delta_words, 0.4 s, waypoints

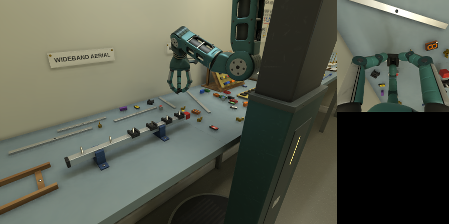R 51 286 844, 0 100 1, -2 1 -100, 26, tips 0 -22 152, 20 12 152, -17 10 151. Base. Camera 368, 0 44 90, 100 0 0

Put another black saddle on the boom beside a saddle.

R left 54 up 8 near 93 ccw 29 close 15t501510496i489488493m505496497 B500500500
